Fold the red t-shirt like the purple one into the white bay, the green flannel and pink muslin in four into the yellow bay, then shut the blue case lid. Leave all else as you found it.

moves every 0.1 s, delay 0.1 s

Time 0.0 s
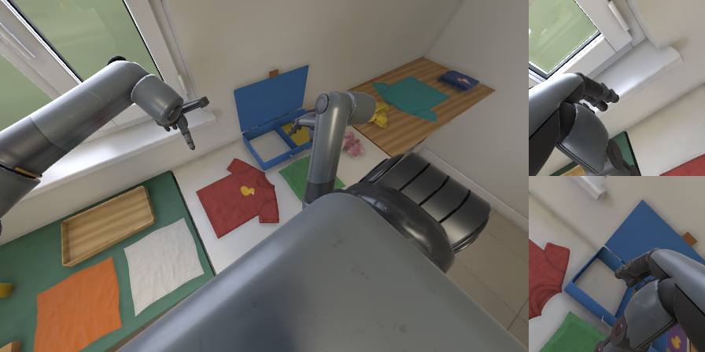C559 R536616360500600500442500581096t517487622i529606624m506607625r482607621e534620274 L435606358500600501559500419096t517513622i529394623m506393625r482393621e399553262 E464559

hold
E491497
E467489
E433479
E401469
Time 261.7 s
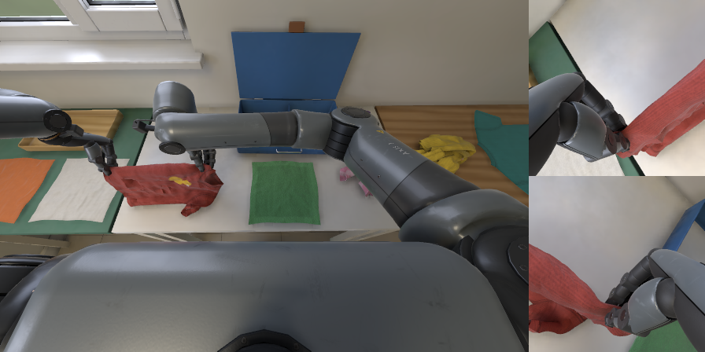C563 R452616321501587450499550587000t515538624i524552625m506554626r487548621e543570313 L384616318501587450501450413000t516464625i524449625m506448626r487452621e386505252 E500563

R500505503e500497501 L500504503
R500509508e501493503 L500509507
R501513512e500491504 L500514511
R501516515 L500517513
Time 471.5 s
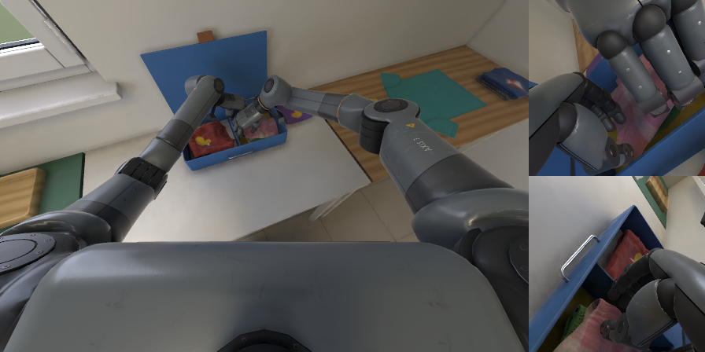C563 R482641376491597523407499464026t517526623i525568625m506568625r486568621e562567315 L473642398499598520406506466026t517474623i525432625m506431625r486432621e428593297 E500563

R501499500 L501499500
hold
hold
hold
R500494499 L500494500
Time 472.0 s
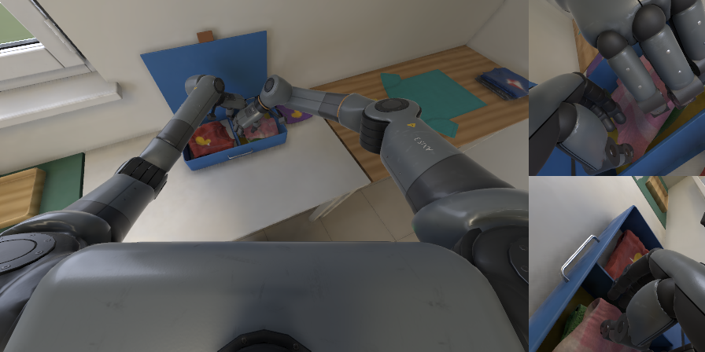C563 R483641376491597523407499464026t517526623i525568625m506568625r486568621e562567315 L473641398499598520406506466026t517474623i525432625m506431625r486432621e428593297 E500563

R501489499 L500488499
R503483499 L500482499
R503478499 L500478499
R503476499 L500475499
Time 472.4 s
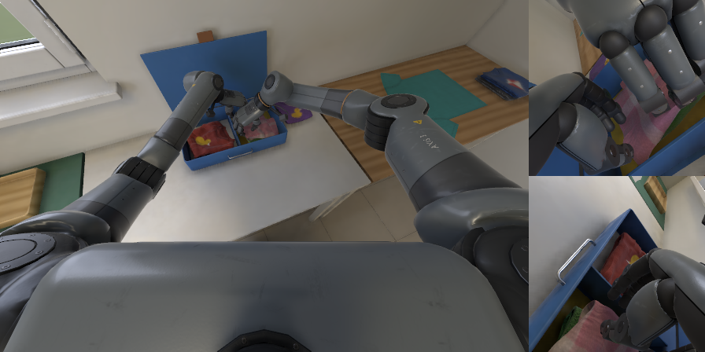C563 R483637376491597523407499464026t517526623i525568625m506568625r486568621e565564316 L473637398499598520406506466026t517474623i525432625m506431625r486432621e427593297 E500563

R503477498 L500476499
R502481499499500500500 L500481499
R501487499 L501486499
R501493500 L500493500
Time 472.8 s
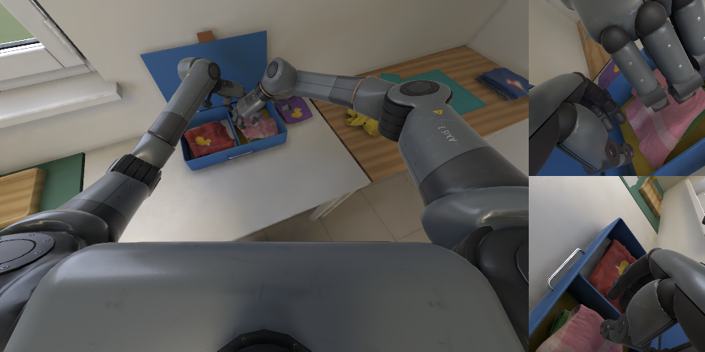C563 R484627376491597523407499464026t517526623i525568625m506568625r486568621e569558317 L473627398499598520406506466026t517474623i525432625m506431625r486432621e425591298 E500563

hold
L500500500
hold
R500500499
hold
R500498500 L500498500
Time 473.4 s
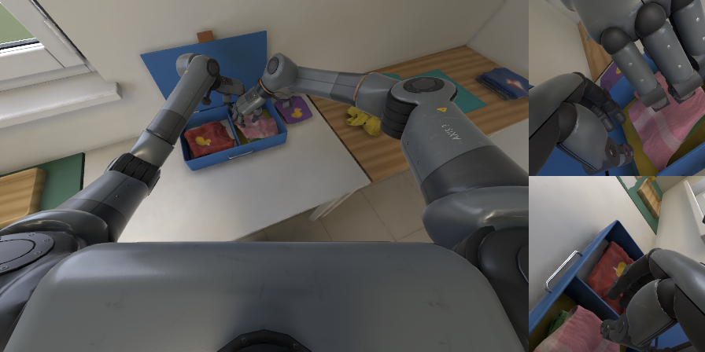C563 R485625375491597522407499464026t517526623i525568625m506568625r486568621e569557317 L473625397499598520406506466026t517474623i525432625m506431625r486432621e424591298 E500563

R500493500e499490501 L500493500e500493499
R500486500e499482501 L500486500e500485499
R500479499e500479500 L500479499e499480499
R500474499e501477500 L500475499e499479500
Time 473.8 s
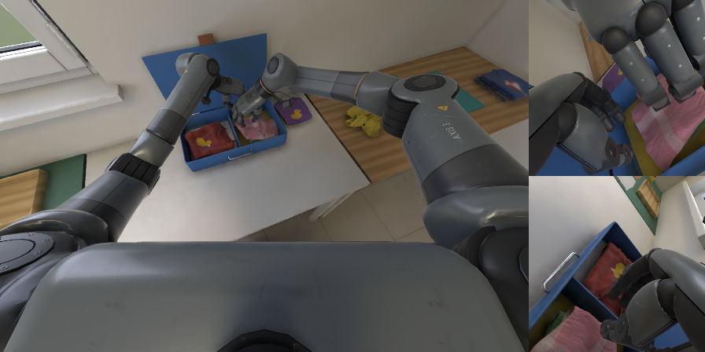C563 R485625375491597522407499464026t517526623i525568625m506568625r486568621e569556317 L473625397499598520406506466026t517474623i525432625m506431625r486432621e424590298 E500563

R500474500e501477500 L500475500e499479500
R500479500e500480500 L500479500e500480500
R500481500e500481500 L500481500e500480499
R500480500e500480500 L500480500e500480500
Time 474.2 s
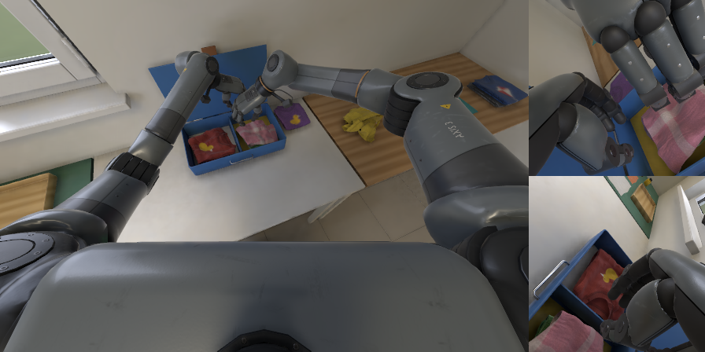C563 R484623375491597522407499464026t517526623i525568625m506568625r486568621e569556317 L473623397499598520406506466026t517474623i525432625m506431625r486432621e424590299 E500563

R500480500e500480500 L500480499e500481500
R500481500e500481500 L500481499e500481499
R500480500e500480500 L500480500e500480500
R500481500e500481500 L500481500e500480500
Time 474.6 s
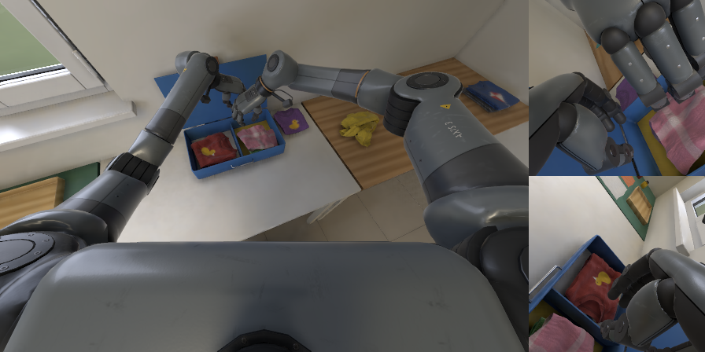C563 R484624375491597522407499464026t517526623i525568625m506568625r486568621e569556317 L473623397499598520406506466026t517474623i525432625m506431625r486432621e424590299 E500563

R501483500e499482500 L500484500e500481499
R500489500e499485500 L500489500e501484499
R500495500e499493500 L501494500e501491499
hold
